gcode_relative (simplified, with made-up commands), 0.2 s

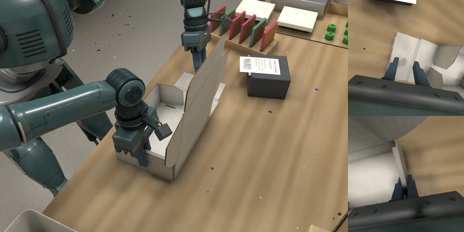R 483 -118 45, 14 0 -99, 7 -100 1, 9. L 453 233 60, 28 -21 -94, 13 -96 25, 36. Base. Camera 777 -486 660, -35 61 -71, 87 50 0

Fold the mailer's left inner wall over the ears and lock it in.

T1 G91 G1 X0.0 Y0.0 Z0.0 A0.0 B0.0 C0.0 S0.0
T2 G91 G1 X-0.5 Y-0.1 Z0.5 A0.2 B0.3 C0.0 S36.3
